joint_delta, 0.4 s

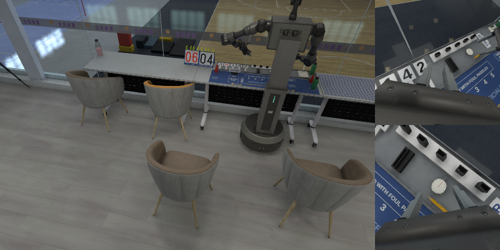R joints 14 11 -47 87 -38 -57 35, 421 -12 834, 26 34 -91, 79 -62 -1, 74. L joints 5 65 -45 114 -18 -17 52, 420 311 960, 52 -47 -71, -67 -75 0, 27. Torso joints 944. Base. Camera -2401 427 2269, 72 17 -67, 22 -97 0

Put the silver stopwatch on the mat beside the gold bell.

R506495500492500496499500 B500500500
